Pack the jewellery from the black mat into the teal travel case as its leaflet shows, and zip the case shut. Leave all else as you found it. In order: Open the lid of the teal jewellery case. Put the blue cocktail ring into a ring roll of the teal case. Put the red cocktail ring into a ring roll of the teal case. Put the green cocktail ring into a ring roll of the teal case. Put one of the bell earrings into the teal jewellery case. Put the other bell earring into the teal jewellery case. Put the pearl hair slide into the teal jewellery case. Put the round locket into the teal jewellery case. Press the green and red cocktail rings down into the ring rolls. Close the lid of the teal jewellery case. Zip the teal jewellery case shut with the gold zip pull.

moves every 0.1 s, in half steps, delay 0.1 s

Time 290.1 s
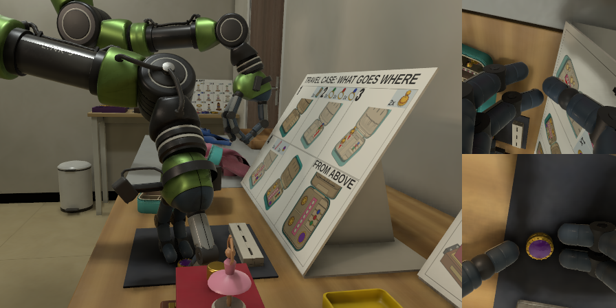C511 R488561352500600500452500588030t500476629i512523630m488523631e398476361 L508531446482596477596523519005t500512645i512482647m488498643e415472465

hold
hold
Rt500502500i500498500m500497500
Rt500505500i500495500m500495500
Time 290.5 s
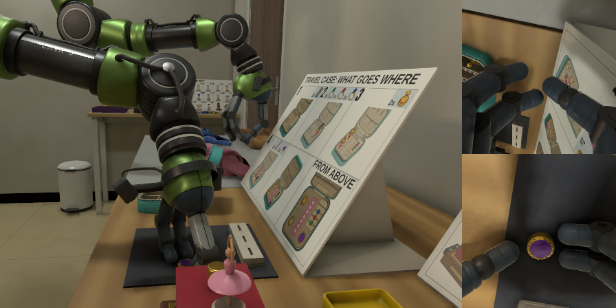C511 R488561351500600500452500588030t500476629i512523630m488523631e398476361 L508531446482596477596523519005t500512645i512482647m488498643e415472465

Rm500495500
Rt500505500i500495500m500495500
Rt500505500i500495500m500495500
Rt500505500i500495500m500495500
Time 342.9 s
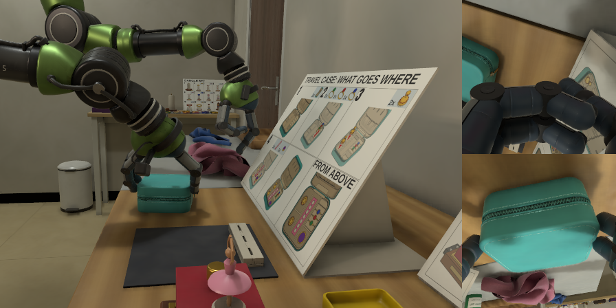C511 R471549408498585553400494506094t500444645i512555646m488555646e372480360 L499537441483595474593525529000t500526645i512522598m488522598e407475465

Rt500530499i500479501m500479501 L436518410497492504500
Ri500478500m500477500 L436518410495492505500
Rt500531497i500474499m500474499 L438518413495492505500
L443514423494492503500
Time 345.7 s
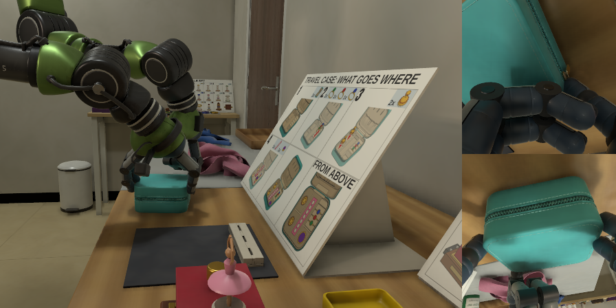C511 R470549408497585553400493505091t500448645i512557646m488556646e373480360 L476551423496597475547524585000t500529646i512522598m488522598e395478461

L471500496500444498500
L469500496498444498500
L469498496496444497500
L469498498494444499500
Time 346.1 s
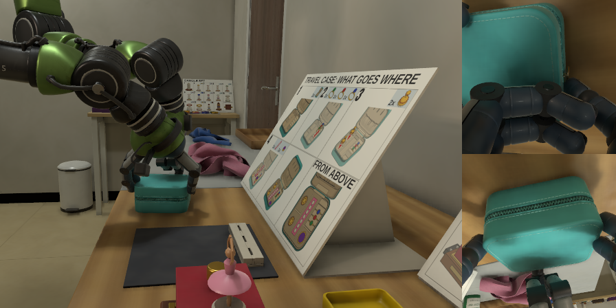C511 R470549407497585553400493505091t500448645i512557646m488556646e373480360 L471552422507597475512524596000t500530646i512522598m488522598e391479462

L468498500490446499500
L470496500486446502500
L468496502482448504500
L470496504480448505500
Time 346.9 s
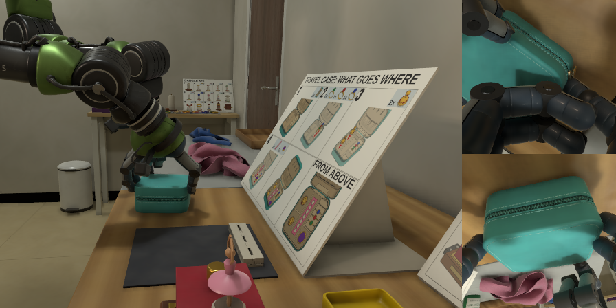C511 R470549407497585553400493505091t500448645i512557646m488556646e373480360 L463551423521592466457540581000t500530646i512522598m488522598e383480467

L486496484467460508500
Rt500525499i500474500m500475500 L491496475465468509500
L498496468467476508500
Ri500475500m500476500 L501498466471484508500
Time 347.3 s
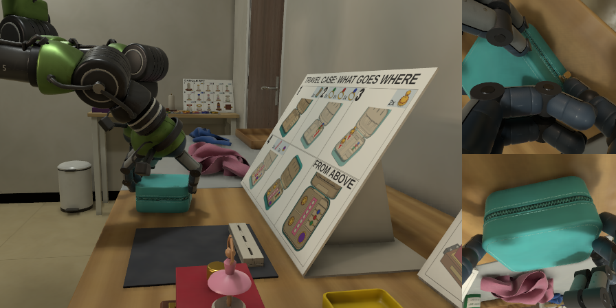C511 R471549407498585553400494506091t500447645i512556647m488555646e373480360 L460550419526585453437551558000t500530646i512522598m488522598e379480469

Rt500527498 L502498467475490507500t500497500
Rt500529498i500474500m500475500 L502498471478494505500
L503498475482496504500
L502498482486498502500
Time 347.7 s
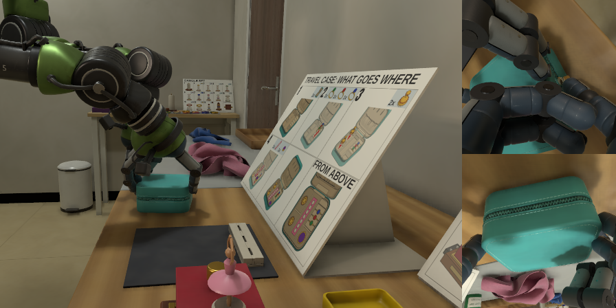C511 R471549407498585553400494506091t500447645i512556647m488555646e373480360 L460550414525579445432555549000t500530647i512522598m488522598e380480469

L500498486
L499500492496500501500
hold
L490498501
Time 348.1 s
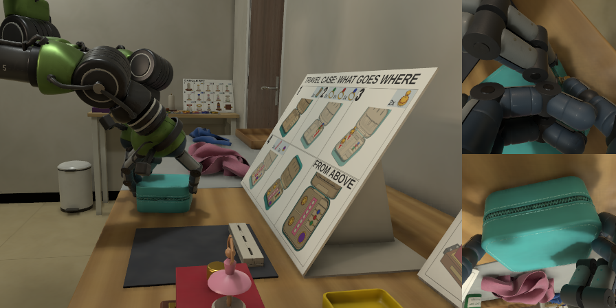C511 R471549407498585553400494506091t500447645i512556647m488555646e373480360 L461550412524577441431557546000t500530647i512522598m488522598e381480469

L482494504502500500500
L482496504
hold
hold
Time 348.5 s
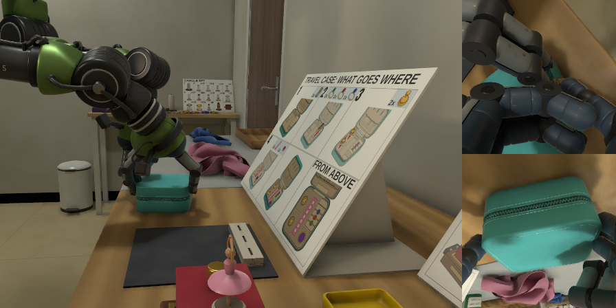C511 R471549408498585553400494506091t500447645i512556647m488555646e373480360 L459549412525578442431556546000t500528646i512522598m488522598e379480469

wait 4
L498500500
hold
hold
Rt500515500i500487501m500487501 L498488500
Rt500499500i500500501m500500501 L496474501502502498500
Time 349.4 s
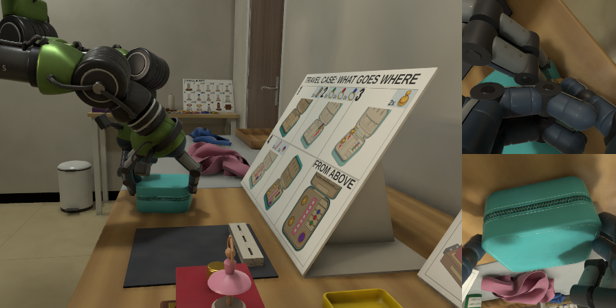C511 R471549408498585553400493506091t500447645i512556647m488555646e373480360 L458549412525578442431556546000t500528646i512522598m488522598e379480469

Rt500498500i500501500m500501500 L495456505506506497500
R498498498t500497500i500502500m500502500 L497446506509514495500
R497490494t500497500i500503500m500503500 L502448514517528492500
R496478488t500491500i500508500m500508500 L509458519527540488500
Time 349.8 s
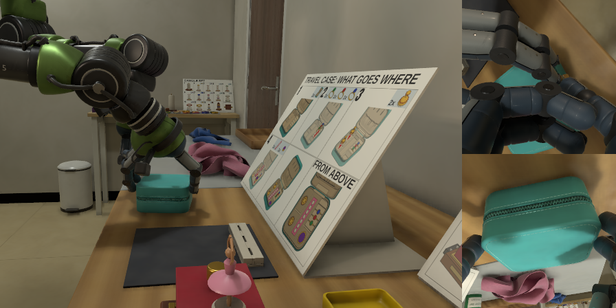C511 R471549407498585553400494506098t500443645i512559647m488557647e372480360 L458541414522580444437556554000t500528646i512522598m488522598e378480470

R497462478498506502500t500489500i500508500m500509500 L513472524537552487500
R496450470499514504500t500492500i500504500m500506500 L516482528542560484500
R493450465495528509500t500497500m500502500 L516486530544564482500
R489458461494544515500 L516490530544566482500
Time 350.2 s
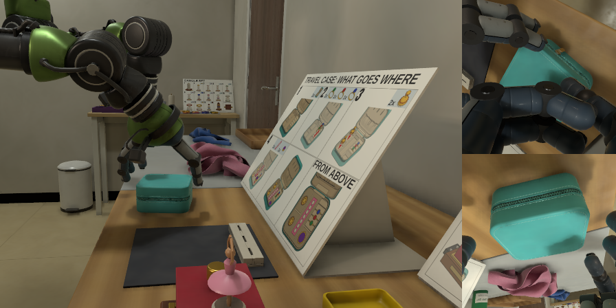C511 R470542403500585552401491514115t500433645i512565647m488565647e369480359 L461538419513589457465544582000t500528646i512522598m488522598e382480467

R487472461490558519500 L516490526538566481500
R485482464489568524500 L515494522531568478500
R487488465489572526500 L513498519519570475500
R489488465489574526500 L510500515509572475500
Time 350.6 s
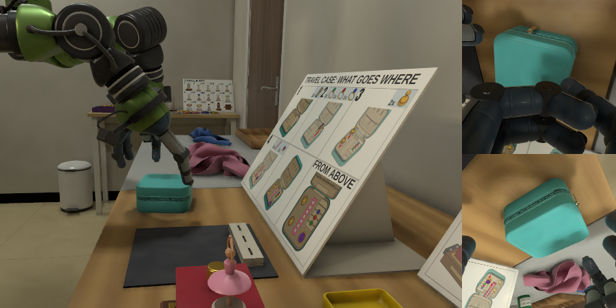C511 R468538396507588546415481549114t500434645i512565647m488565647e366480358 L464537423511595470507529595000t500528646i512522598m488522598e382480467

R490490467489574526500 L509502509499574474500
R488490467487576526500 L509504507494576473500
R488490467487576526500 L511504505490576473500
R488490467488576528500 L511504505488576473500
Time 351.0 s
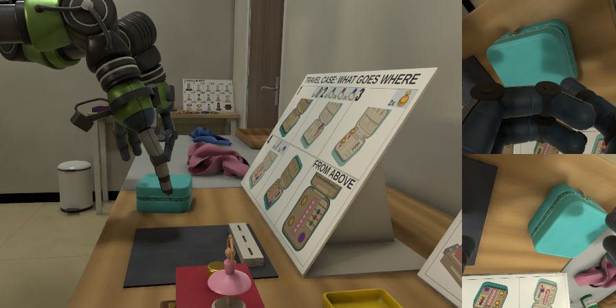C511 R466537391511592538444474579114t500434645i512565647m488565647e367480359 L465537424510593465547527584000t500528646i512522598m488522598e377480470

R488490469492574527500 L510504503488576473500
R489490475498572529500 L510504503488576473500
R486494488508568529500 L510504503488576473500
R484496502520566528500 L509504505488576473500
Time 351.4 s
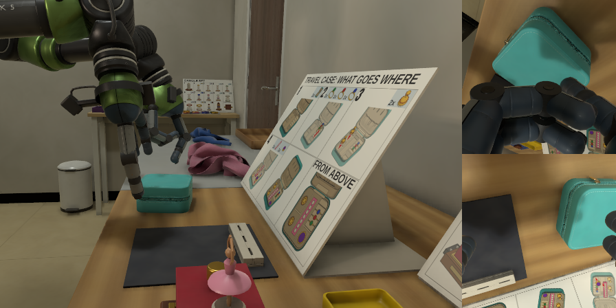C511 R465535385511595530487472595114t500434645i512565647m488565647e373480360 L467538424505589455583522552000t500528646i512522598m488522598e371480473

R483498512530564526500 L509504505488572473500
R483496520537564523500 L511502505489564475500
R481498527541564523500 L510500503491550481500
R480498529543562522500 L506500503494536487500
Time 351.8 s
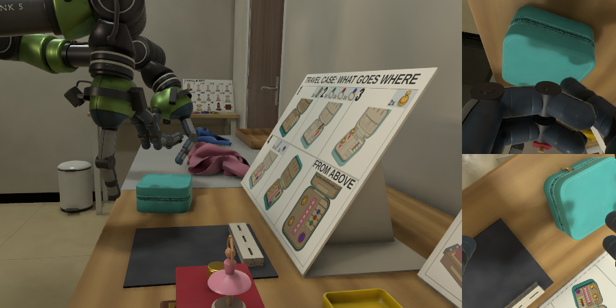C511 R462535388512590542529456585114t500434645i512565647m488565647e376480361 L469539425497586449599511512000t500528646i512522598m488522598e370480472

R481498527541558521500 L502500502497520492500
R483498524537554519500
R486498518528542514500
R488498514521530509500
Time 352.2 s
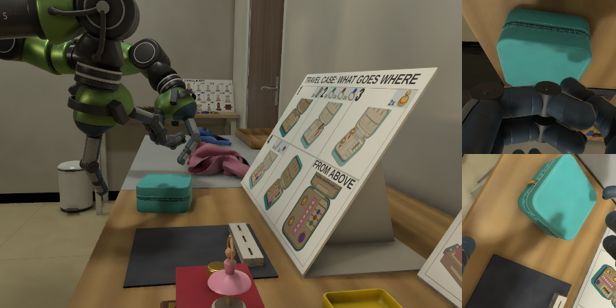C511 R459535393520579558562444555114t500434645i512565647m488565647e373480360 L470539425494585447600507500000t500528646i512522598m488522598e371480471

R493498507513516504500
hold
hold
hold
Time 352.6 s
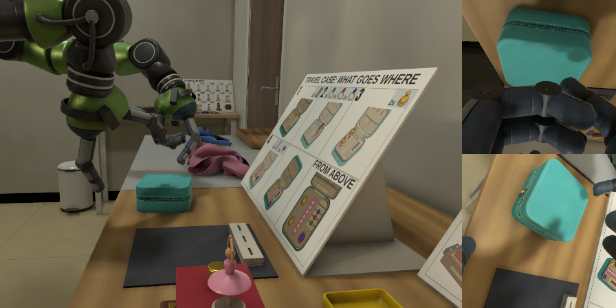C511 R459534394522576561567443547114t500434645i512565647m488565647e372480360 L470539425494585447600507500000t500528646i512522598m488522598e371480471

R498500500 Lt500499499i500490523m500490523
Lt500507499i500448548m500448548
Lt500516499i500445544m500444544
Lt500522500i500440528m500440528
Lt500527500i500460508m500460508
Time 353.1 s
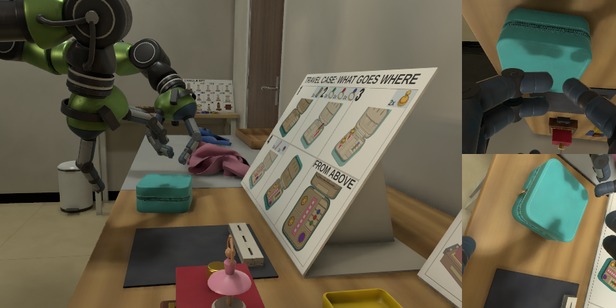C511 R459534394522576561567443547114t500434645i512565647m488565647e372480360 L470539425495585447600507500026t500533646i512489640m488489640e371480471

Lt500527500i500460501m500463502
Lt500526499i500466499m500466499
Lt500517500
hold
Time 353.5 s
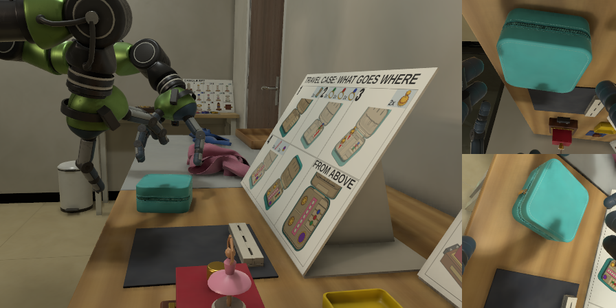C511 R459534394522576561567443547114t500434645i512565647m488565647e372480360 L470539425494585447600507500109t500565646i512438648m488439648e371480471

Lt500504500
Rt500511500i500494500m500493500 Lm500499500
Rt500524503i500481503m500481503
Rt500528503i500480503m500481503
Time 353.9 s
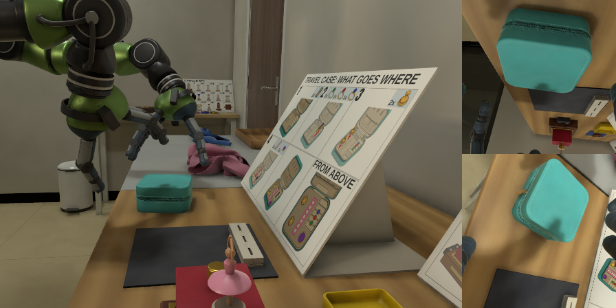C511 R459534394522576561567443547111t500435645i512564647m488564647e372480360 L470539425494585447600507500126t500575646i512426646m488426646e371480471

Rt500528500i500481502m500481502
Rt500522498i500481500m500481500
Ri500481499m500481499
Ri500481498m500481498
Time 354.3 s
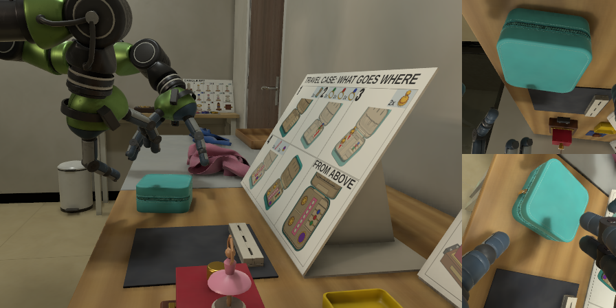C511 R459534394522576561567443547051t500470646i512538649m488538649e372480360 L470539425494585447600507500126t500575646i512426646m488426647e371480471

Ri500481497m500481497
Ri500482496m500482496
Ri500482494m500482494
Ri500483493m500483493
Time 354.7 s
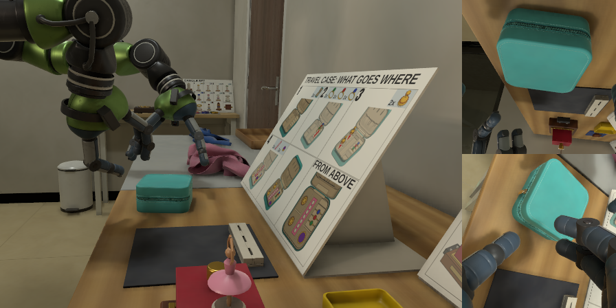C511 R459534394522576561567443547025t500474646i512517646m488517646e372480360 L470539425494585447600507500126t500575646i512426646m488426647e371480471

Ri500483492m500483492
Ri500484491m500484491
Ri500485490m500485490
Ri500486490m500486490
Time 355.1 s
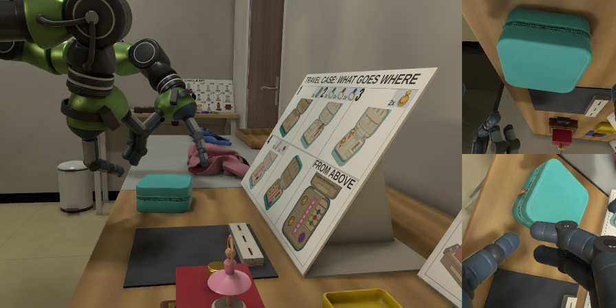C511 R459534394522576561567443547005t500474646i512497637m488497636e372480360 L470539425494585447600507500126t500575646i512426646m488426647e371480471

Ri500487489m500487489 L498506498t500495500i500506500m500505500
Ri500488489m500488489 L499518492500502500500
Ri500492490m500491490 L500534486i500505500m500505500
Ri500495492m500494492 L500548482t500496500i500505500m500504500
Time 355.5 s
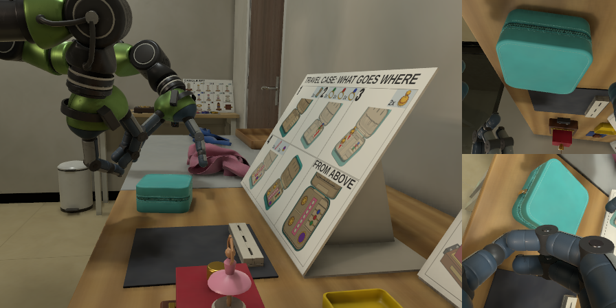C511 R459534394522576561567443547000t500474646i512482624m488482624e372480360 L470541424494585447600507500122t500571646i512431647m488431647e372480471

Ri500497493m500497493 L500550484t500496500m500504500
Ri500498494m500498494 L498538488t500493502i500506502m500505502
Ri500499494m500499494 L499522492t500498500i500501500m500502500
Ri500499494m500499494 Lt500493501i500506501m500505501
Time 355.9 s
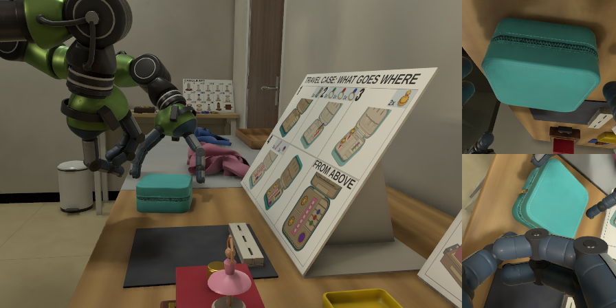C511 R459534394522576561567443547000t500474646i512478616m488478615e372480360 L470549421494585447600507499112t500565647i512436647m488435648e374480471

Ri500499494m500500494 Lt500501499i500499499m500500499
Ri500500494m500500494 L498500500t500495500i500504500m500502500
Ri500500494m500500494 Lt500504499i500497499m500498499
Ri500500494m500500494 Lt500503499m500498499
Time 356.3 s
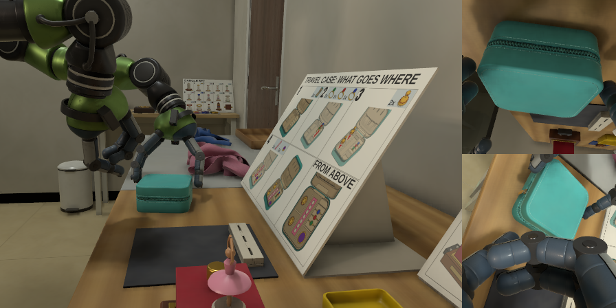C511 R459534394522576561567443547000t500474646i512477607m488477607e372480360 L470550421494585447600507499106t500562646i512439647m488437647e375480470

R498500502i500500494m500500494 Lt500499499i500503499m500502499
R498502512i500501494m500501494 Lt500490500i500511500m500511500
R497506527498500500500i500501494m500501494 Lt500489500i500512500m500512500
R494512549 Lt500489500i500505500m500511500
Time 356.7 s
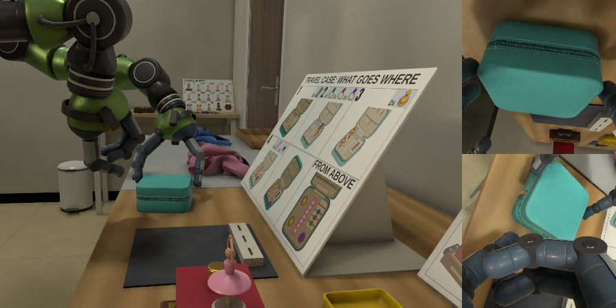C511 R458535395522576561567443547000t500474646i512478601m488478601e372480360 L470550421494585447600507499099t500559646i512444647m488442647e375480470

R495518571496500499500 Lt500502500i500499500m500504500
R493522584496500499500i500500499 Lt500490501i500509501m500506501
R491522586496500497500 Lt500479501i500519501m500515501
R491518572496500499500 Lt500468498i500526500m500522500
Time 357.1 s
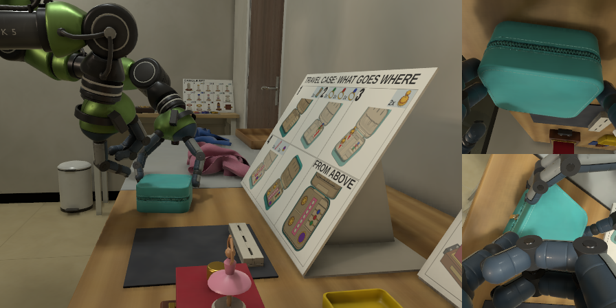C511 R458539409523578558567444549000t500474646i512478598m488478598e374480361 L470550421494585447600507499093t500556646i512445647m488447647e375480470

R493512551
R496506529 Lt500469497i500526499m500523499
Lt500470498
Li500527499
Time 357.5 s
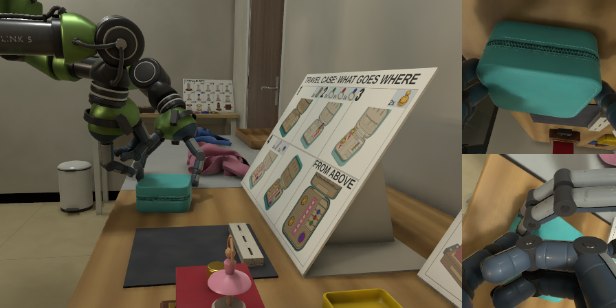C511 R457540416523579557567444550000t500474646i512478598m488478598e376480362 L470549421494585447600507499091t500554645i512445647m488447647e375480470

hold
hold
R500508502502500500500
R503518506
R505534509504502501500
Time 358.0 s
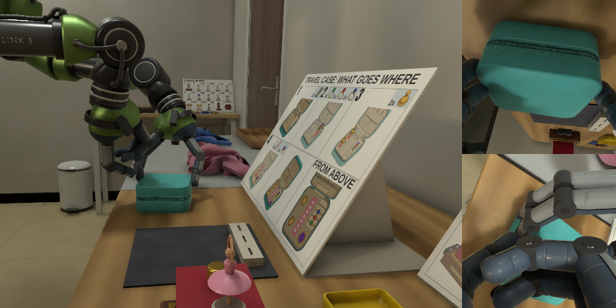C511 R458542416523578558567444549000t500474646i512478598m488478598e376480362 L470549421494585447600507499091t500554645i512445647m488447647e375480470

R508542511504502501500
R511540507
R514532498500500498500
R510518487494498497500
